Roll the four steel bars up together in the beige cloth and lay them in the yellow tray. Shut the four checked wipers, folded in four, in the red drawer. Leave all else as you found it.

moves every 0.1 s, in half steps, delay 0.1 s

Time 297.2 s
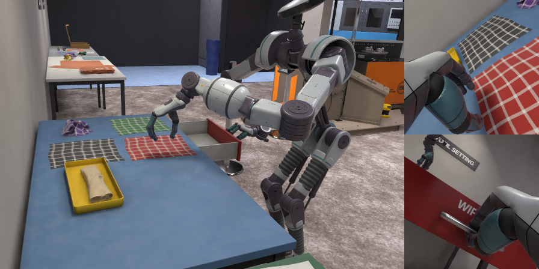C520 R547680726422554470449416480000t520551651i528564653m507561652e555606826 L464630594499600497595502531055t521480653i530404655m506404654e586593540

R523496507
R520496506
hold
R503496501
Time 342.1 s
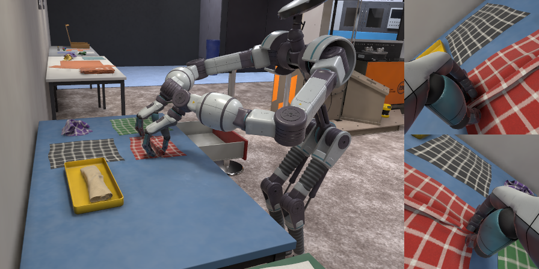C520 R441650648499600502404500471000t522550651i529570653m506570653e498585767 L457649594501600498596500530018t521465653i529426655m506426654e582600546

Ri500482493 Lt500496500i500505500m500505500
Rt503524490m501492497 Lt500496500i500505500m500505500
Lt500495500i500505500m500505500
Rm501492497 Lt500494500i500506500m500505500
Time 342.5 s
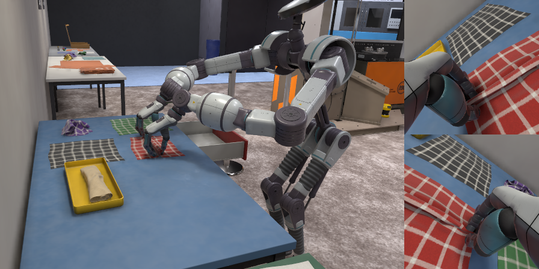C520 R441650648499600502404500471000t523550651i530570654m506569653e498585767 L457649594500600498596500530008t521461653i529432655m506433655e583600546

R499508498i499481493 Lt500494500i500506500m500505500
Lt500493500i500506499m500505500
Rt502525489i499481492m500492496 Lt500493500m500504500
Ri500481492m500491496 Lt500492499
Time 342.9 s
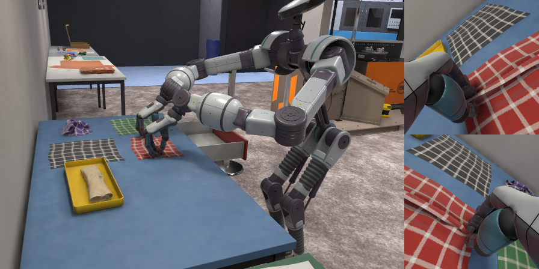C520 R441650648499600502404500471000t522550651i529570654m506568653e498585767 L457649594501600498596500530000t521458654i530437655m506438655e582600546

Rt503526489 Lt501489497i500507498m500503498
Lt502477492i499515494m500507496
Lt504467486i499522490m501511494
Ri499481492 Lt504465485i499524489m501511494
Rt502526489
hold
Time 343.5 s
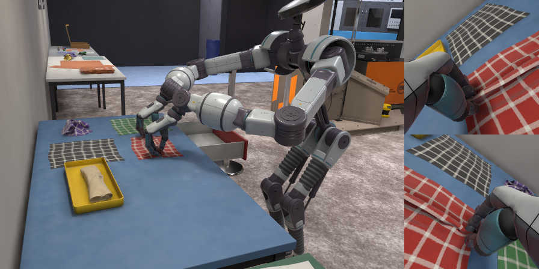C520 R441650648499600502404500471000t523550651i530569654m505566653e498585767 L457649594501600498596500529000t521455654i529437655m505441654e582600546

hold
R497500499 L499502498
R498490501 L499494498
R500482500i499480492 L499484498
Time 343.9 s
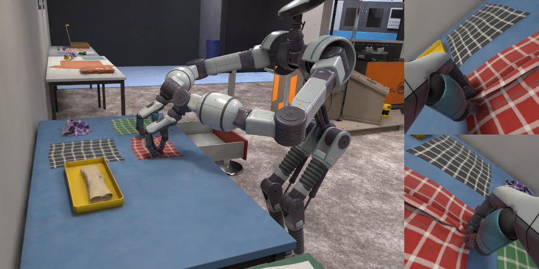C520 R441649648499600502404500471000t523551652i530570654m505566653e498585767 L457649594501600498596500530000t521455654i529437655m504442653e583600546

R500478500 L502478499
R500476500t502526489 L503476501
R500476500m501493497 L503476501
R498472501499498503500 L500470500501498502500
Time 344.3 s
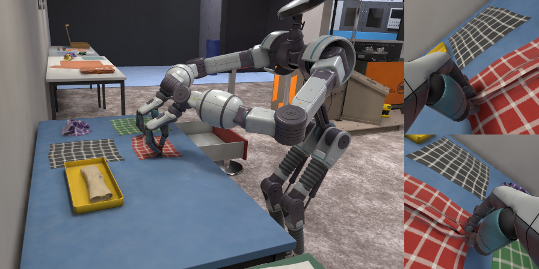C520 R441644648499600502404500471000t523551652i533569655m505565652e497583767 L457644594501600498596500530000t521455654i529437655m504442653e582599545

R497466499499494503500t502526488i496480491m501493497e497480508 L500466500499496503500
R497460499499494503500e497476508 L500462500499494503500
R497460499499496503500e497480508 L503462501499494503500
R496462502499496503500e500484509 L502462499499494503500e496482495
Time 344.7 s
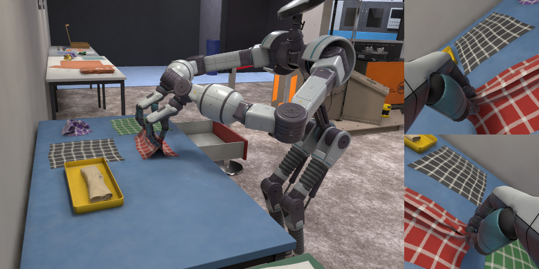C520 R440636648497600501406497467000t521551652i529569654m506565653e497579769 L457635594498600498594503533000t521455654i529437655m504442653e582596544

R496464500499494503500e500486509 L499464498499496503500e496482495
R493460499498494505500e499484507 L495460498498496505500e494482496
R492466497e497486504 L496466497
R487464495498498505500e497486499 L491464495497498504500
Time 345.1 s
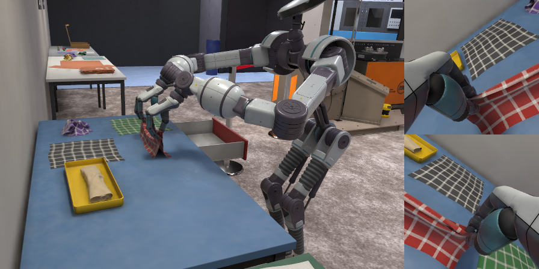C520 R438628648494600500407494464000t521551652i528569654m506565653e496575770 L457628593495600497593505536000t521455654i529437655m504442653e581592543

R483466492498500505500 L486464493498500505500
R481470493498500505500 L484470494498500505500
R480474494498500505500 L483474492498500505500
R474482492496500506500 L479484492497500508500
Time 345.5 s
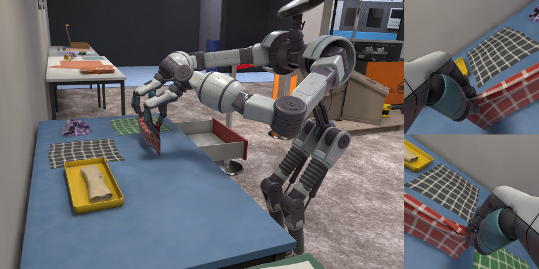C520 R434621646490599498407490464000t521551652i528569654m506565653e496573769 L453620592492600495593510536000t521455654i529437655m504442653e579590543

R471494490497500508500 L473494491497500508500
R469502490498500510500 L470502488497500508500
R471500490497500508500 L469500486497500508500
R481500493498500505500 L481502493498500505500
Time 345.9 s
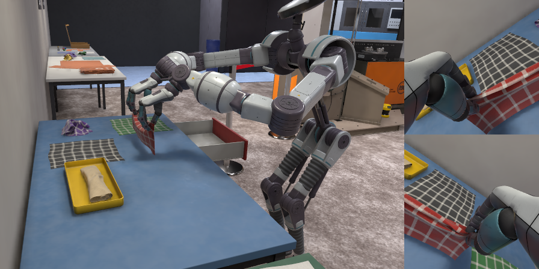C520 R428620644485599496408484464000t521551652i528569654m506565653e495574766 L447620589486599493592516536000t521455654i529437655m504442653e577590545

hold
hold
hold
hold
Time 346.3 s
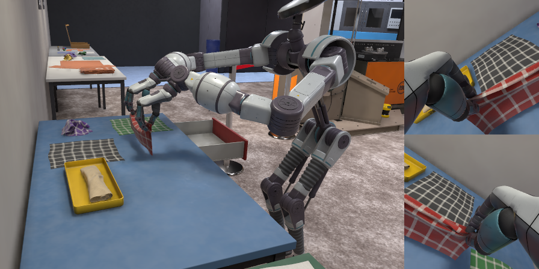C520 R427620643483599496408483464000t521551652i528569654m506565653e495575766 L446619589485599493592517536000t521455654i529437655m504442653e577590545

hold
hold
hold
hold
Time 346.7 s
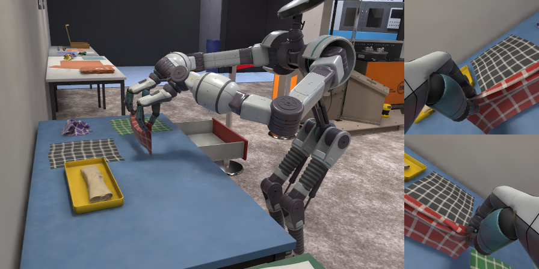C520 R427620643483599496408483464000t521551652i528569654m506565653e495575766 L446620589485599493592517536000t521455654i529437655m504442653e577590545

hold
hold
R497512499496500511500e504508509 L499510498494500512500
R496522500492500521500e509520520 L496520497491500522500
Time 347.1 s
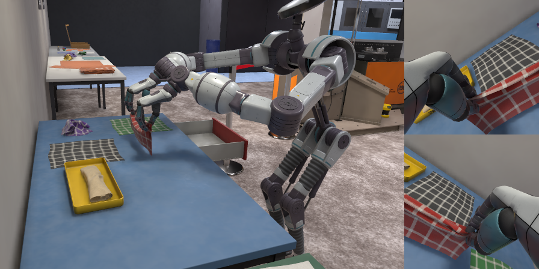C520 R426621643480598494409480464000t521551652i528569654m506565653e495575767 L445620589482598491591520535000t521455654i529437655m504442653e578591545

R498526501491500524500e512530521 L499528498491500524500
R501522502491500522500e513530518 L502522499492500521500
R506522504492500517500 L507522501494500516500
R510524506496500511500 L511520504497500512500
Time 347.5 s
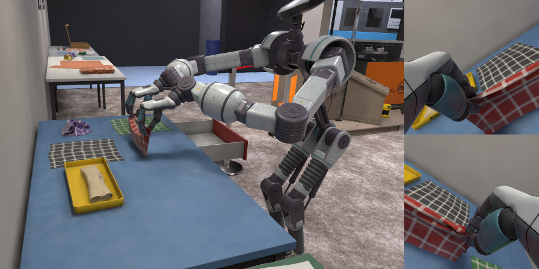C520 R426626643466593488413464466000t521551652i528569654m506565653e498581771 L445625589467593486587536533000t521455654i529437655m504442653e584598544

R513518505497500508500 L513520505497500508500e518514496
R516516506497500508500 L516516506497500508500e517510494
R519512507499500507500 L519512507496500506500e517510494
R520512510500500504500 L521510508498500505500e517512494
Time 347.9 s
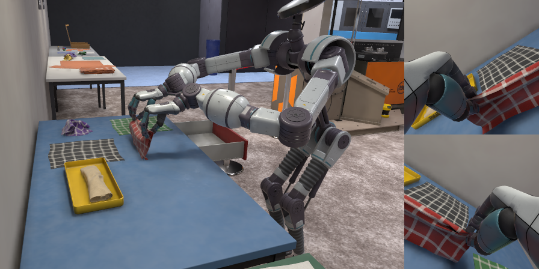C520 R430629644461591487415459467000t521551652i528569654m506565653e500585774 L448629590462591484585541532000t521455654i529437655m504442653e588601543

R520506508497500504500 L521506508
R522510509497500504500 L524510509499498503500
R522510509 L523510507497498504500
R521508508500500504500 L521508508499500503500
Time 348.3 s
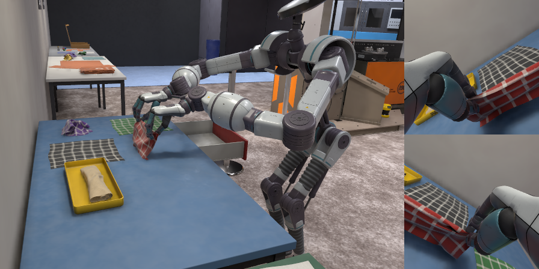C520 R434631646458590485416456468000t521551652i528569654m506565653e502587777 L453630592459590482583544533000t521455654i529437655m504442653e591603542

R513506505 L512504503
L504502500
hold
R498500501
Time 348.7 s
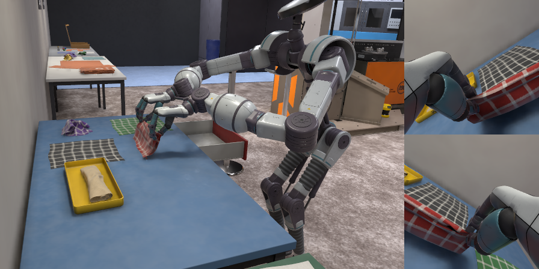C520 R436631647457589485417454468000t521551652i528569654m506565653e502588778 L455631592459589482583545533000t521455654i529437655m504442653e592604541

hold
hold
hold
hold
R506508504 L508508503499500503500
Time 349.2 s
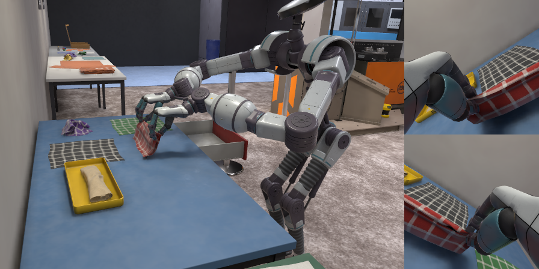C520 R436631647457589485417455468000t521551652i528569654m506565653e502588778 L455631592459589482583545533000t521455654i529437655m504442653e592604541

R514516507499500503500 L516516506498500505500
R519520507498500505500e508510512 L519520507
R519516507498500505500 L518516505497500504500
R519516507498500505500 L518518505497500504500e516508497
